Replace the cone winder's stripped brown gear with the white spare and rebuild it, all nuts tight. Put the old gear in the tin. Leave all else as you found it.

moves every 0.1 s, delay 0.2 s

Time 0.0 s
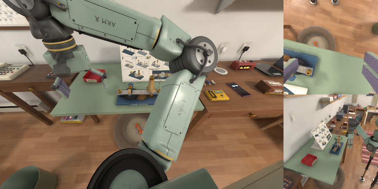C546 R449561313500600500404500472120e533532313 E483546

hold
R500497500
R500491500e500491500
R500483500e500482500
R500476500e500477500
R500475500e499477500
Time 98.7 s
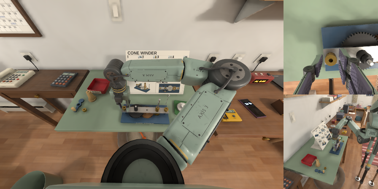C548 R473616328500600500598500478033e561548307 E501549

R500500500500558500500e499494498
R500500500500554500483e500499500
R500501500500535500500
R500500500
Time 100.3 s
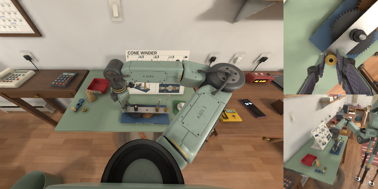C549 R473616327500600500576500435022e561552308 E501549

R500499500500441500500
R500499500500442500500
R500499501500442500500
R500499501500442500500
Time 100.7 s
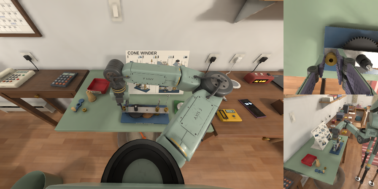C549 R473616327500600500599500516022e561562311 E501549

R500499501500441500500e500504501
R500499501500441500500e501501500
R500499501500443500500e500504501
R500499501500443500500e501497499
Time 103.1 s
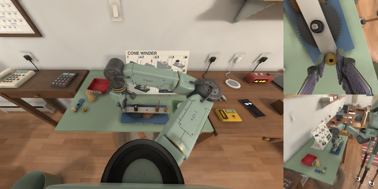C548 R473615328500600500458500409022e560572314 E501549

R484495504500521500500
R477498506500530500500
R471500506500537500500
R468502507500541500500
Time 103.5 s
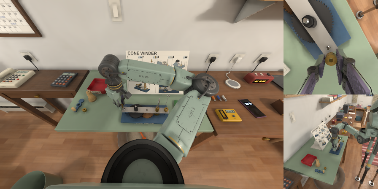C548 R468611329500600500438500422022e557568317 E501549

R468504508500542500500
R468505508501543501500
R469506507501542501500
R469506507501541501500
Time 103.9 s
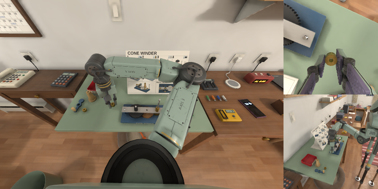C548 R454613332501600499404500471022e545561324 E501549

R468507507500542500500
R469508507500542500500
R469509507501542501500
R468511507501542501500
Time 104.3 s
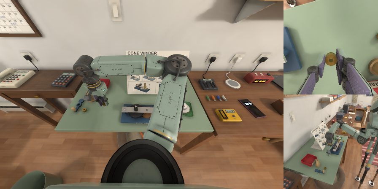C548 R441616335501600499406501533022e532556329 E501549

R469512507500540501500
R471513507500539500500
R473515507501536500500
R480516505501527500500
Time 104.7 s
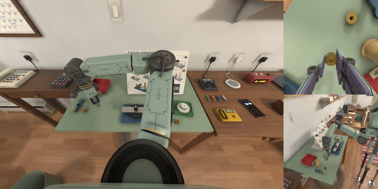C548 R427621338500600499442501582022e518553333 E501549

R487515503501517501500
R494514501500509501500
R498513500
R500508500
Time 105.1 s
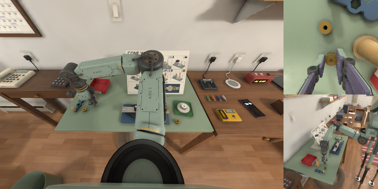C548 R419628340500600500475500597022e509554335 E501549

hold
hold
hold
R500500500500500500511
hold
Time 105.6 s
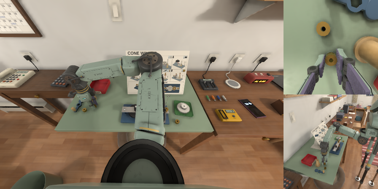C548 R419630340500600500475500597022e508556335 E501549

hold
hold
hold
hold
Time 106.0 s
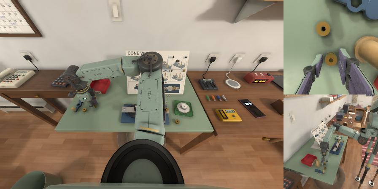C548 R419630340500600500476500597033e508556335 E501549

R501489500500501500500
R503476501500502500500
R510465503500506500500
R519462506500512500500
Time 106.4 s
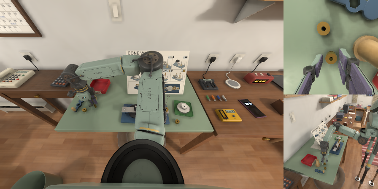C549 R419627340500600500476500597033e509555335 E501549

R530461509500518500500e528492492
R537463510500522500500e535495490
R542467510499525499500e537490486
R544470509499527499500e537497487
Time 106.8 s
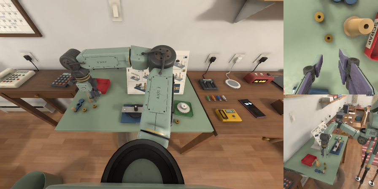C548 R429610343499600500497500600033e517548332 E501549

R546473507500528499500e539498484
R547476507500529499500e538491479
R548477505500530499500
R547479502499530499500
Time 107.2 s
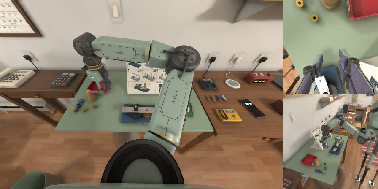C549 R449597347500600500537500593033e534546325 E501549

R548481500499530500500
R549483499500530500500e535498471
R549485496500531499500e533506474
R550487495499532499500
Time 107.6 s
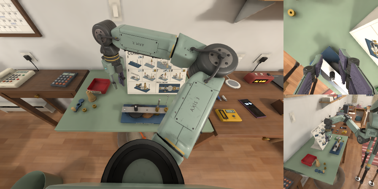C548 R469589347499600500574500568033e550540313 E501549

R550490492499532499500
R549492489500531499500
R549494487500532499500
R548497486499531500500
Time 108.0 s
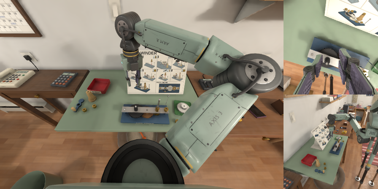C548 R491583344500600500597500526033e564540299 E501549

R549501484499531500500
R547506481500530500500
R545512479500530499500
R544518479499529499500
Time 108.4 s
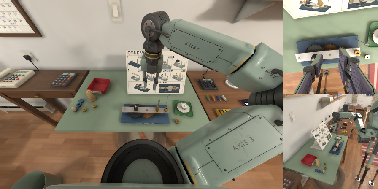C548 R512582337500600500598501480033e574539278 E501549

R537526481499525500500
R530533483500521500500e510515466
R523539486500515499500e509518475
R515541491500509499500
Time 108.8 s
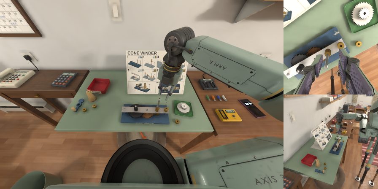C548 R529592328500600500581500442033e581541257 E501549

R507535495500505500500
R503526498
R500514500
hold
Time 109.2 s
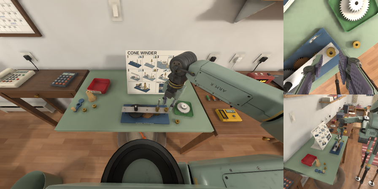C548 R535608325500600500573500432033e584548249 E501549

hold
hold
R500507500
R500514500
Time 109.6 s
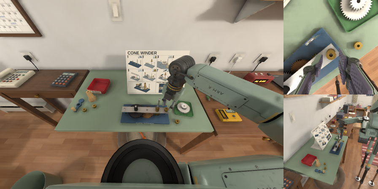C548 R535610325500600500573500432033e585550249 E501549

R500515500
R500512500
hold
R500502500
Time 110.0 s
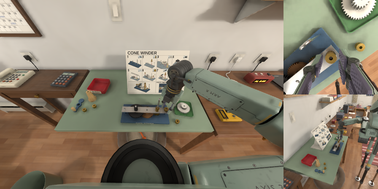C548 R535615325500600500573500432033e585551250 E501549

hold
R500500500500500500479
hold
hold
hold
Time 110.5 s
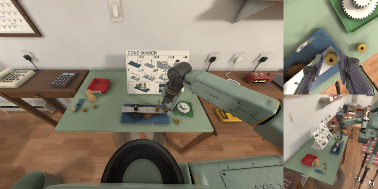C548 R535616325500600500573500432031e585552250 E501549

hold
hold
hold
hold
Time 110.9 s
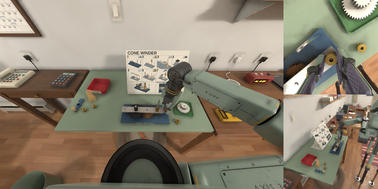C548 R535616325500600500573500432022e585552250 E501549

hold
hold
R501500500500476500500
R501500500500452500500
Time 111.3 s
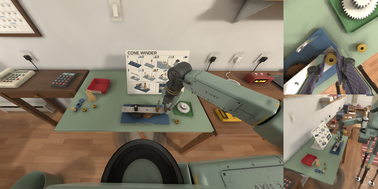C548 R535616325500600500573500432022e585552250 E501549

R500500500500443500500
R500500500500443500500
R500500500500442500500
R500500500500442500500
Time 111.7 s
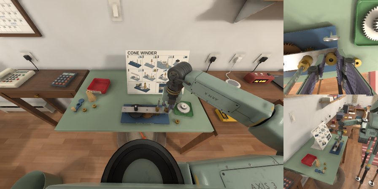C548 R535616325500600500600500491022e587558251 E501549

R500500501500443500500
R500500501500442500500
R500500501500443500500e501511504
R500500501500444500500e500498500
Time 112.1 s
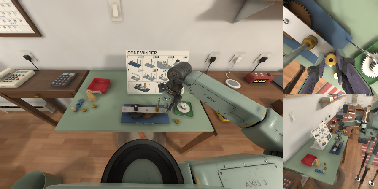C548 R535616325500600500571500571022e588565252 E501549

R500500501500443500500
R499500501500443500500e501505501
R499500501500443500500e500496499
R499500501500443500500
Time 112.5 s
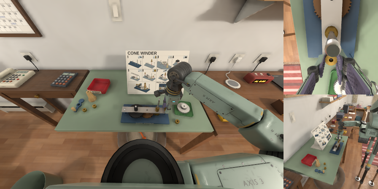C548 R535616325500600500493500600022e588568253 E501549

R499500500500443500500e500506502
R499500500499443500500e500496500
R499500500499441500500e500496500
R499500500499443500500
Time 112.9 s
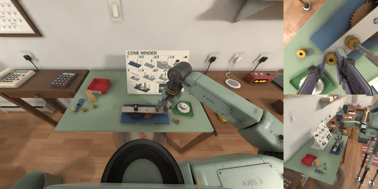C548 R535616325501600500420500560022e588569253 E501549

R499500500499442500500
R499500500500446500511
R499500499500467500500
R499500499500493500500
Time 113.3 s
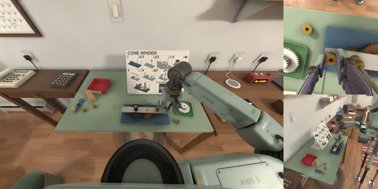C549 R535616325500600500402500479022e588571254 E501549

R500500500500523500500
R500500500500547500500
R500500500500557500500
R500500500500560500500
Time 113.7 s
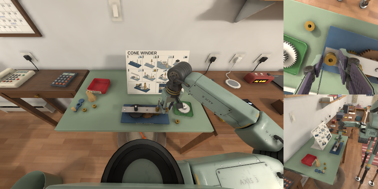C548 R535616325501600500401501484033e589572254 E501549

R500500500500559501500
R500500500500559501500
R500499500500558500500
R500499500500558500500e496478495
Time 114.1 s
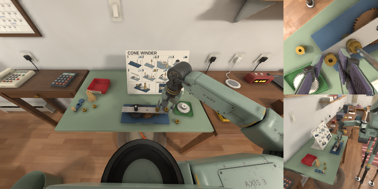C548 R535616325500600500426500567033e588565253 E501549

R500500500500558500500
R500500500501559500500
R500500500501558500500
R500500500500558500500
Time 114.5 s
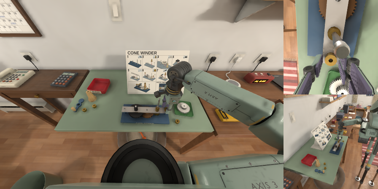C548 R535616325500600500504500600033e586556251 E501549

R500500500500558500500e496487499
R500500500500559500500e500498499
R500500500501558500500
R500500500501559500500e500500499
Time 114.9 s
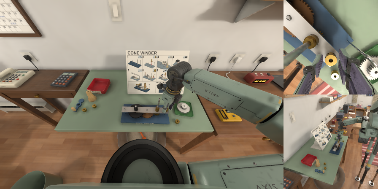C548 R535616325500600500580500561033e584549250 E501549

R500500500500559500500
R500500500500559500500e501503501
R500500500500559500500e500501500
R500500500500559500500e502505500
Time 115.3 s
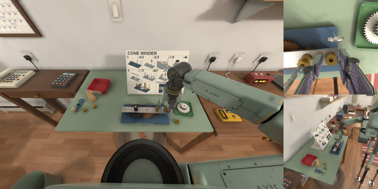C548 R535617325500600500597500477033e584547249 E501549

R500500500500559500500e500499500
R500500500500558500500e500500500
R500500500500559500500e500500499
R500500500500559500500
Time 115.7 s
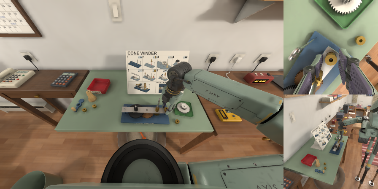C548 R535616325500600500545500410033e584548250 E501549

R500500500500560500500e499497500
R500500500500556500484e500499500
R500500500500534500500
hold
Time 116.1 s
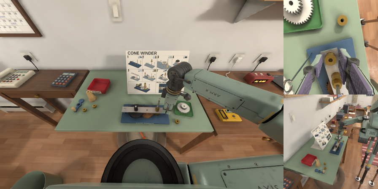C548 R535616325500600500460500409033e584547249 E501549

hold
R499500499500500500500
hold
R499500499500499500493
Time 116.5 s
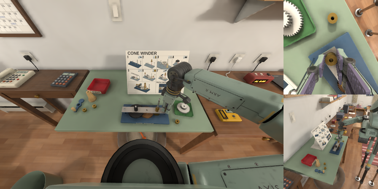C548 R535616325500600500443500418023e583546249 E501549

R499500499500495500504
R499500499500475500500
R499500499499453500500e507520503
R499500499499442500500
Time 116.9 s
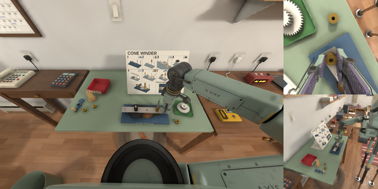C548 R535616325500600500448500415022e583546249 E501549

R499500499499440500500
R500500499500441500500
R500500499499441501500
R500500499499441500500e505524505
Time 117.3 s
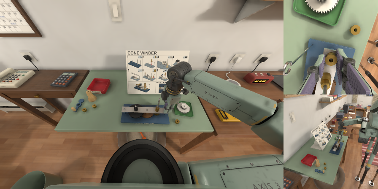C549 R535616325501600500528500404022e586554250 E501549

R500500499500440500500
R500500499500441500500
R500500500500440500500
R500500500500442500500
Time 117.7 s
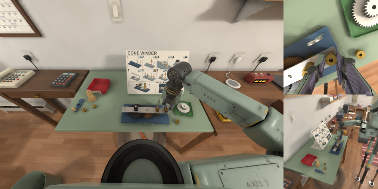C549 R535616325500600500592500461022e588563252 E501549

R500500500500442500500e500499499
R500500500499442500500
R500500500499441500500e500501502
R500500500500441500500e500496498
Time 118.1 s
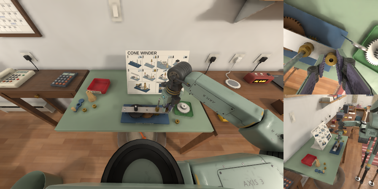C548 R535616325500600500589500546022e588568253 E501549

R500500500500441501500
R500500501500440500500e500502501
R500500501500440500500e499495500
R500500501500441500500
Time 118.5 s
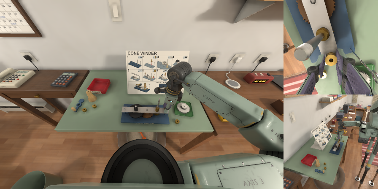C548 R535616325500600500522500598022e588568253 E501549

R500500501500442500500e500505502
R500500501500441500500e500498499
R499500501500440500500
R499500501499441500500e501501501
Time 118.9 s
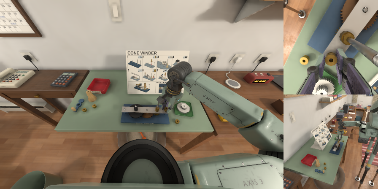C548 R535616325500600500439500579022e588568253 E501549

R499500500499440500500e499494501
R499500500500441500500
R499500500500446500511
R499500500500467500500
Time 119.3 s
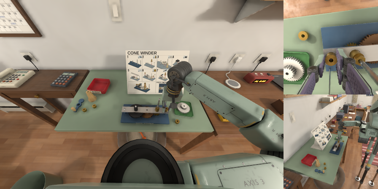C548 R535616325500600500400500503022e588567253 E501549

R499500500500492500500
R500499500500523500500
R500500500500546500500
R500500500500558500500e498479495
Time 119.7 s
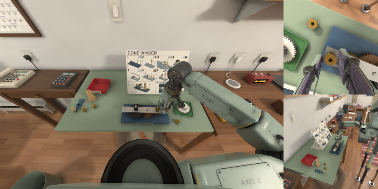C548 R535616325500600500405500469033e589570254 E501549

R500500500500559500500
R500500500500559500500
R500500500500559501500
R500499500501559500500
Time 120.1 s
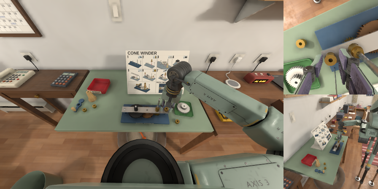C548 R535616325501600500413501550033e588563252 E501549

R500499500501559500500
R500500500500559500500
R500500500500559500500
R500500500500558500500
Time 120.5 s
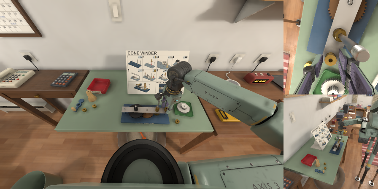C548 R535616325500600500484500599033e586555251 E501549

R500500499501559500500e498494497
R500500500501559500500e500499498
R500500500500559500500e502505500
R500500500500558500500
